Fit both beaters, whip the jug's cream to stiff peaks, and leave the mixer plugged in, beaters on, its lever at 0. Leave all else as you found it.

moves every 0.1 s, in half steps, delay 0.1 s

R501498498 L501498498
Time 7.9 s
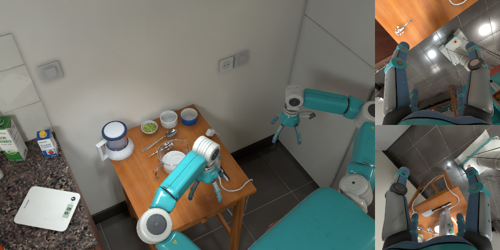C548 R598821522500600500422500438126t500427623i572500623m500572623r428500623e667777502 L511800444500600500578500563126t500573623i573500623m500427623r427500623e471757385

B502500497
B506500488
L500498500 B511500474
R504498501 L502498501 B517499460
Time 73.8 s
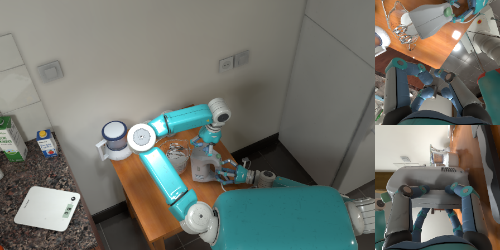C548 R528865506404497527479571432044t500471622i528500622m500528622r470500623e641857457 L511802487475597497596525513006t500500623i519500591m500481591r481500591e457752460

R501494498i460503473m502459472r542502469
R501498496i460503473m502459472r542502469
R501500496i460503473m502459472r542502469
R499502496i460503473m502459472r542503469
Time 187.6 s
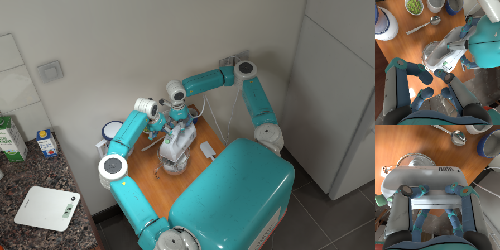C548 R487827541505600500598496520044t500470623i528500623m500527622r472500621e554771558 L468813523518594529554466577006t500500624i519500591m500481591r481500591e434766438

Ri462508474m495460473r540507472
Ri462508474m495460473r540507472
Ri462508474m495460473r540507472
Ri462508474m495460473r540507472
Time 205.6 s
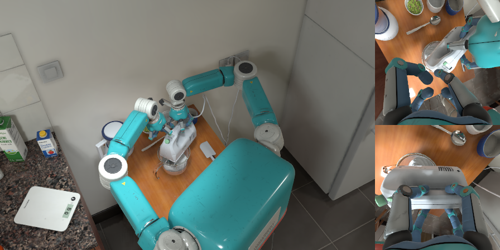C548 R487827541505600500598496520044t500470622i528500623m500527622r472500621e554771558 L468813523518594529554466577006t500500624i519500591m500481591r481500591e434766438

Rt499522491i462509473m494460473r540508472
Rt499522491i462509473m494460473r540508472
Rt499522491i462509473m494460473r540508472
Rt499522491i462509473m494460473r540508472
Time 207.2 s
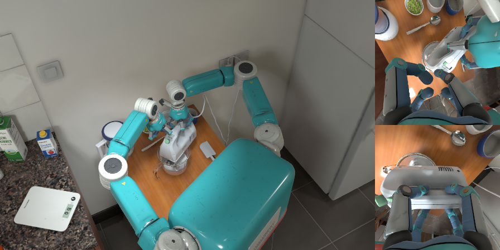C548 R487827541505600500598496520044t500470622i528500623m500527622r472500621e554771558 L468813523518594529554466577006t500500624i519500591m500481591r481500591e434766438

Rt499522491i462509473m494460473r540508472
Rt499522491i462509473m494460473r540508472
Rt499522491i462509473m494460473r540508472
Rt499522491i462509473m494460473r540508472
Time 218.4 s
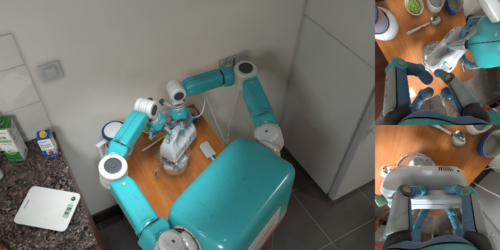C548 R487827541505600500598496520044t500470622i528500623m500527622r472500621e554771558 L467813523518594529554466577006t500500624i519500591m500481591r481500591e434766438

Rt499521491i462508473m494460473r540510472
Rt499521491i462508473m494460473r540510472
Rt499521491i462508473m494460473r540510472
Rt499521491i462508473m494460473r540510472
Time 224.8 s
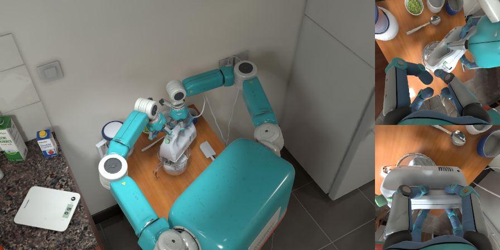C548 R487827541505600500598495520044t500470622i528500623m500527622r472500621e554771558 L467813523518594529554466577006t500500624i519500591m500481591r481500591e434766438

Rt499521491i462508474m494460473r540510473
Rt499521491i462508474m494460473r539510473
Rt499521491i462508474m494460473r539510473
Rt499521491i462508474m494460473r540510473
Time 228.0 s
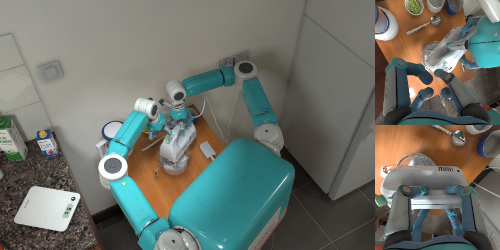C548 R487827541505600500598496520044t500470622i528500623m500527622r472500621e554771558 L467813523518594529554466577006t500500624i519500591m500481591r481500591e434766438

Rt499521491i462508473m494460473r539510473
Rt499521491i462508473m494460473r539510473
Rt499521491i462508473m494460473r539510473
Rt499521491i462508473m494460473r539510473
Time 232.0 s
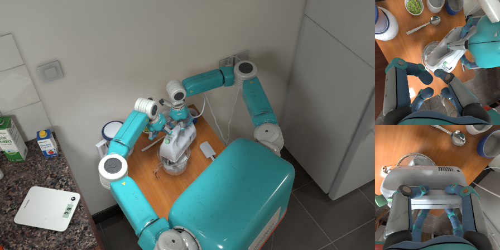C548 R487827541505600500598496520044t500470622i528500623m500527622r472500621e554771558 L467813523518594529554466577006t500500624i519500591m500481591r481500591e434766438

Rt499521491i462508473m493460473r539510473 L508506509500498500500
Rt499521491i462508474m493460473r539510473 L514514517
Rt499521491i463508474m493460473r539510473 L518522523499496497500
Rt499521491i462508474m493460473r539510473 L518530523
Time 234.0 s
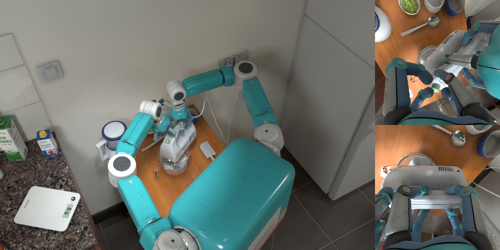C548 R487827541505600500598496520044t500470622i528500623m500527622r472500621e554771558 L471822528519594529552465578006t500500624i519500591m500481591r481500591e440772443

Rt499522491i462508474m493460473r539510473 L509500492
Rt499521491i463508474m493460473r539510473 L511500493
Rt499521491i463508474m493460473r539510473 L511500493
Rt499521491i463508474m493460473r539510473 L513500492
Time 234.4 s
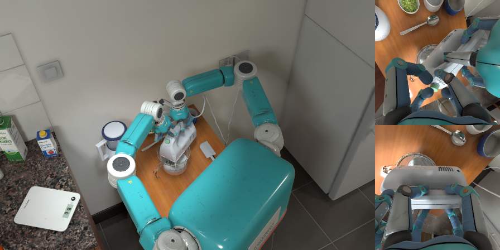C548 R487827540505600500598495520044t500470622i528500623m500527622r472500621e554771558 L472822528519594530551465578005t500499623i519500591m500481591r481500591e440771442

Rt499521491i463508473m493460473r540510473 L516502490
Rt499521491i463508474m493460473r540510473 L518502489t500501500
Rt499521492i463508474m493460473r540510473 L520500490
Rt499521492i463508474m493460473r540510473 L520502490
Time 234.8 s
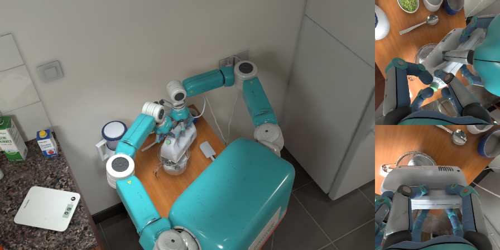C548 R487827540505600500597495522043t500470622i528500622m500527622r472500622e555771558 L474822527518594530551465578005t500499623i519500591m500481591r481500591e439771442

Rt499521492i463508474m493460473r540510473 L518502491
Rt499521491i463508474m493460473r540510473 L516500488t500502501
Rt499521491i463508474m493460473r540510473 L516500490
Rt499521491i463508474m493460473r540510473 L518500491t500502501
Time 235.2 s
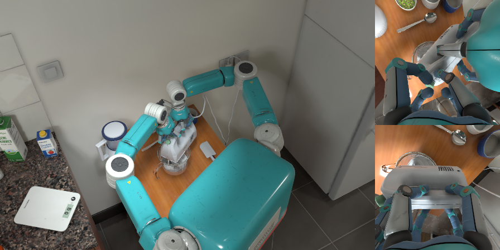C548 R487827540505600500598495522043t500470622i528500622m500527622r472500622e555771558 L476822525519594530552465578005t500499623i519500591m500481591r481500591e439771442

Rt499521491i463508474m493460473r540510473 L516500490
Rt499521491i463508474m493460473r540510473 L518500489
Rt499521491i463508474m493460473r540510473 L516500490
Rt499521492i463508474m493460473r540510473 L519500492t500502501
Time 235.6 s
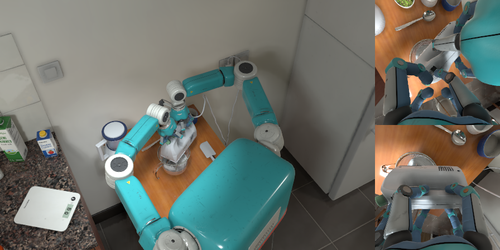C548 R487827540505600500598495522043t500470622i528500622m500527622r472500622e555771558 L478822524518594530551465578006t500500623i519500591m500481591r481500591e438770441

Rt499521491i463508474m493459472r540510473 L518500491
Rt499521492i463508474m493460473r540510473 L520500490
Rt499521492i463508474m493460473r540510473 L520500490t500502502
Rt499521491i463508474m493460473r540510472
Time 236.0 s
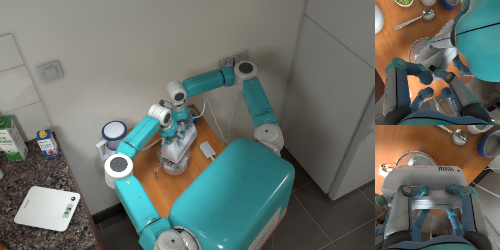C548 R488827540505600500597495523043t500471622i528500622m500527622r472500622e555771558 L479822523518594530551465578006t500500623i519500591m500481591r481500591e438770441

Rt499520491i463508474m493460473r540510472
Rt499520492i463508475m493460473r540510473
Rt499520492i463508475m493460473r540510473
Rt499520492i463508475m493460473r540510473 L512500495
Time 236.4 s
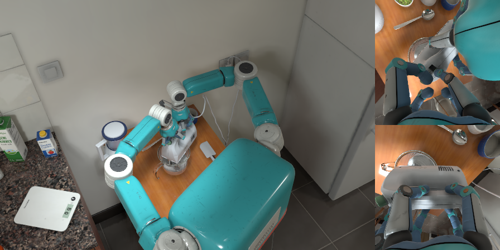C548 R488827540505600500597495523043t500471622i528500622m500527622r472500622e555771558 L480822522518594530551465578005t500500623i519500591m500481591r481500591e438769441

Rt499520492i463508475m493460473r540510473 L500496500
Rt499520492i463508475m493460473r540510473 L490486499499500497500
Rt499521491i463508474m493460473r540510472 L481466488499498497500t500502501
Rt499521491i463508474m493460473r540510472 L478452478499496497500t500501500
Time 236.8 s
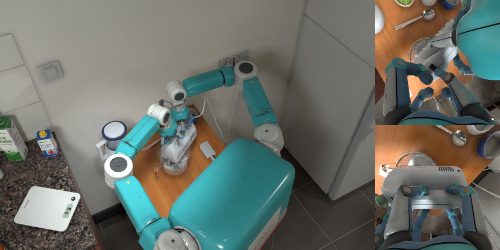C548 R487827541505600500597495522043t500470623i529500622m500527622r472500622e555771558 L478821523519594529551465579007t500501624i519500591m500481591r481500591e437769441

Rt499521491i463508474m493460473r540510472 L483458480t500499499
Rt499521491i463508474m493460473r540510472 L492472487
Rt499521491i463508474m493460473r540510472 L496486492t500498499
Rt499521491i463508474m493460473r540510472
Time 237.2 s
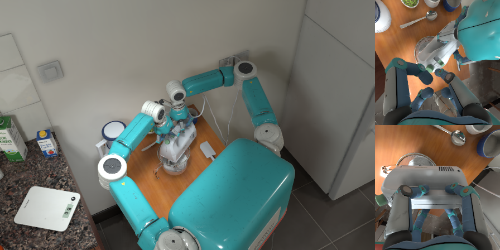C548 R487827541505600500598495520044t500470623i529500622m500527622r472500622e554771558 L475814519519594529549465580007t500501624i519500591m500481591r481500591e434765438

Rt499521491i463508474m493460473r540510472
Rt499521491i463508474m493460473r540510472
Rt499521491i463508474m493460473r540510472
Rt499521491i463508475m493460473r540510472
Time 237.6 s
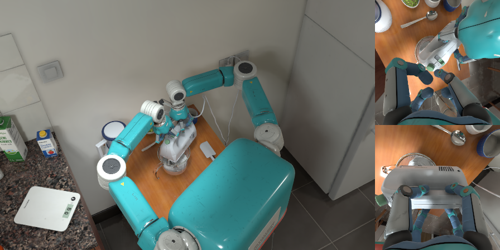C548 R487827541505600500598495520044t500470623i529500622m500527622r472500622e554771558 L474813519519594529549465580006t500500623i519500591m500481591r481500591e433765437

Rt499521491i463508475m493460473r540510472 L502492494
Rt499521491i463508475m493460473r540510472 L503484484
R501488498t499521491i463508475m493460473r540510472 L503472472
R501474496t499521491i463508475m493460473r540510472 L504458455
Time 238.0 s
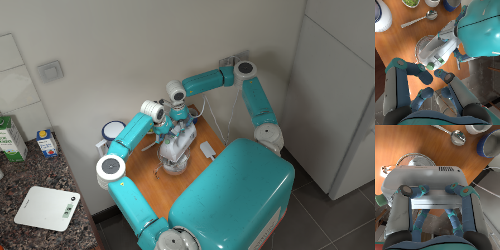C548 R487827541505600500598495520044t500470623i529500622m500527622r472500622e554771558 L474812518519594529549465580006t500500623i519500591m500481591r481500591e432764436

R501452496t499521491i463508475m493460473r540510472 L504444440
R501428496t499521491i463508475m493460473r540509471 L505432426
R503412499t499521491i463508475m493460473r540509471 L500428416
R503404499t499521491i463508475m493460473r540509471 L491434411
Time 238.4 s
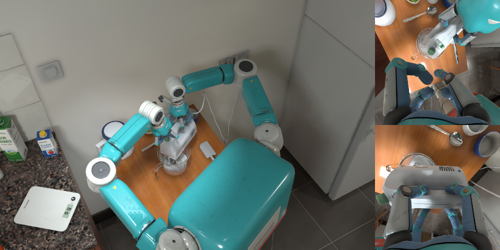C548 R487819541505600501598494520044t500470623i529500622m500527622r472500622e554768557 L475802506519594529549465580006t500500623i519500591m500481591r481500591e426757428

R503402499t499521491i463508475m493460473r540509472 L479446409499500497500
R503402499497500501500t499521491i463508475m493460473r540509471 L462460408
R508418502494500506500t499521491i463508475m493460473r540509471 L448476408
R517454512484500516500t499521491i463508475m493460473r540509471 L438488411
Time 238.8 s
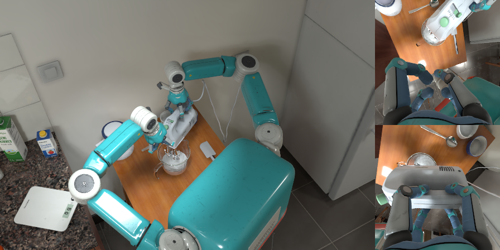C548 R487798541505600500598495520044t500470623i529500622m500527622r472500622e555758555 L468790484520593530549464580006t500500623i519500591m500481591r481500591e414751408

R531488522476502524500t499521491i463508475m493460473r540509471 L435496414
R540510527473504527500t499521491i463508475m493460473r541509471 L432500417
R541520528473504527500t499522491i463508475m493460473r540509471 L430502417
R541524530473504527500t499522491i463508475m493460473r540509471 L431502415e483512394
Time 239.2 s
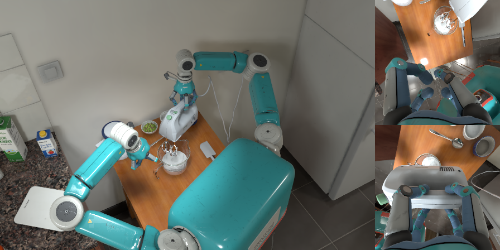C548 R493798546488598484597515518044t500470623i529500622m500527622r472500622e572763558 L453789466520593530549464580006t500500623i519500591m500481591r481500591e406755386

R543528530473504527500t499522491i463508475m493461473r540509472 L431500415e493508391
R546532527471506526500t499522490i463508475m493461473r540509471 L432500417499500502500
R544536520471508526500t499522491i463508476m493461474r541509471 L434502422
R541540515472508529500t499522491i463508476m493461474r540509471 L442500431
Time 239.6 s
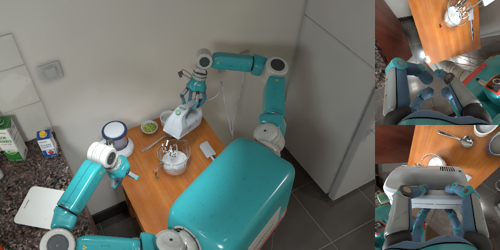C548 R502806552469589466593535509044t500470623i529500622m500527622r472500622e590768556 L437790448520594530549465580006t500500623i519500591m500481591r481500591e406757362

R539542510472508529500t499522491i463508476m493461474r540509472e568506478 L455500444
R538544506473510527500t499522491i463508476m493461474r540509472 L470498461
R536544499473512527500t499522491i463508476m493461474r540509472 L483498476
R534544492473514527500t499522490i463508476m493461474r540509472
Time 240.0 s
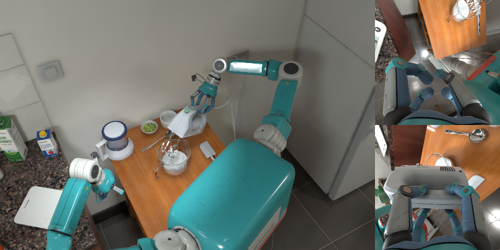C548 R508815553453575454586551496044t500470623i529500622m500527622r472500622e601770552 L429790439519594530549465580006t500500623i519500591m500481591r481500591e408758353

R533542488473514527500t499522490i463508476m493461474r540509471 L499498496
R535542482474516528500t499522490i463508476m493461474r540509471
R534542477474518528500t499522490i463508476m493461474r540509471
R534542471474520528500t499522490i464508476m493461474r540509471
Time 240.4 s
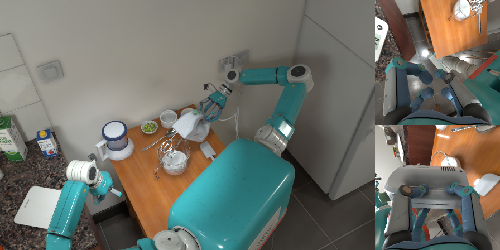C548 R516828550433554449572565474044t500470623i529500622m500527622r472500622e612771547 L428791437519594529549465580006t500500623i519500591m500481591r481500591e408759352

R536540467477520526500t499522490i464508476m493461474r540509471
R535538463479522527500t499522490i464508476m493461474r540509471
R534534458481524527500t499522490i464508477m493461475r540509471
R532532452481526527500t499522490i464508478m493461475r540509471
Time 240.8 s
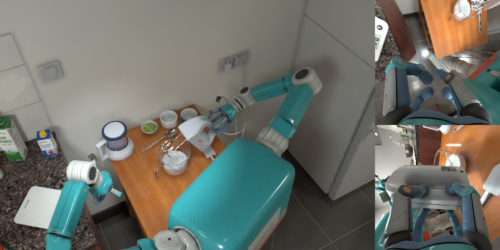C548 R522836545419536453557570457043t500470623i528500621m500527621r472500622e616772544 L428791437519594529549465580006t500500623i519500591m500481591r481500591e408759352

R527530448483528526500t499522490i464508478m493461475r540509471
R523526442488530525500t499522490i464508478m493461475r540509471 L501496498
R520522437490530524500t499522490i464508478m493461475r540509471e517536493
R513518433491532522500t499523490i464508478m493461475r540509471e518548491
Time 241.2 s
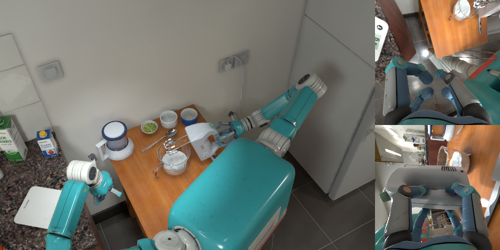C548 R528845533405516472531572438043t500470623i528500621m500527621r472500622e621778542 L428791437519594529549465580006t500500623i519500591m500481591r481500591e408759352

R505514430493534521500t499523490i464508478m493461475r540509471e526564483
R500514429494534519500t499523490i464508478m493461475r540509471
R496512434497532516500t499523490i464508479m493461475r540509471
R492514445498526514500t499523490i464508479m493461475r540509471
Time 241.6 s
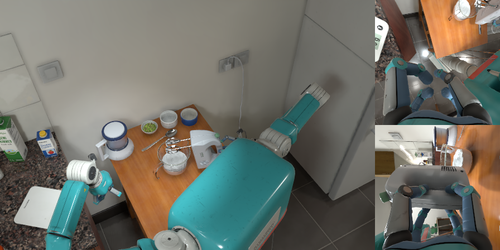C548 R529850519400505496506571430043t500470623i528500621m500527621r472500622e627794536 L428790437519594529549465580006t500500623i519500591m500481591r481500591e408758352

R489516455498520512500t499523490i464508479m493461475r540509471e533590441
R489518457498518512500t499523490i464508479m493461475r540509471e557602394
R491534462500518513500t499523490i464508479m493461475r540509471e551608372
R492552466504516514500t499523490i464508479m493461475r540509471e522602385
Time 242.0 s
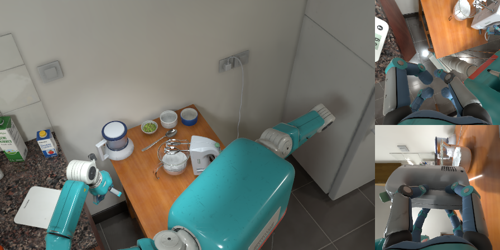C548 R527854510401500510493570429043t500470623i528500621m500527621r472500622e633809524 L427791437519594529549465580006t500500623i519500591m500481591r481500591e408758352

R491552474503510509500t499523490i465508479m493461475r540509471e500576422
R494536487t499523489i465508479m493461475r540509470e495544456
R497516495500502506500t499523489i465508479m493461475r540509470e496520480
Rt499523489i465508479m493462475r540509470e496510492
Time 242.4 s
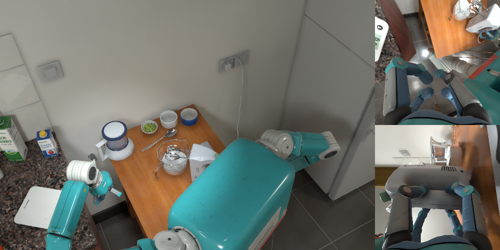C548 R526865505402496518484570431043t500470623i528500621m500527621r472500622e636825505 L428791437519594529549465580006t500500623i519500591m500481591r481500591e408759352

Rt499523489i465508479m493462475r540509470
Rt499523489i465508479m493462475r540509470
Rt499523490i465508480m493462476r540509471
Rt499523490i465508480m493462476r540509471
